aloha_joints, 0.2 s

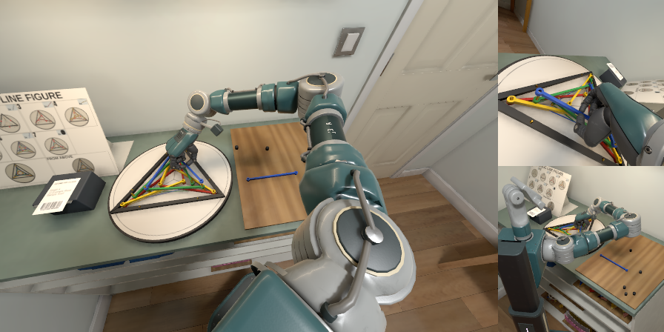R joints 93 58 -103 94 131 -56 -66, 518 -155 64, -1 11 -99, 9 99 11, 0, tips 18 37 106, 19 53 108, 7 43 66, -9 40 59, -20 38 54. Torso joints 624. Base. Head -45 51. Camera 108 -57 519, 44 -44 -78, -71 -71 0
[1.615, 1.019, -1.798, 1.637, 2.283, -0.974, -1.149, 0.00, 0.018, 0.037, 0.106, 0.019, 0.053, 0.108, 0.007, 0.043, 0.066, -0.009, 0.040, 0.059, -0.020, 0.038, 0.054, 0.624, 0.000, 0.000, 0.000, -0.784, 0.892]

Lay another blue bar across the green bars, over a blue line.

[1.605, 0.998, -1.791, 1.618, 2.290, -0.986, -1.168, 0.00, 0.020, 0.053, 0.095, 0.023, 0.038, 0.096, 0.007, 0.043, 0.066, -0.010, 0.040, 0.058, -0.020, 0.038, 0.054, 0.624, 0.000, 0.000, 0.000, -0.782, 0.891]
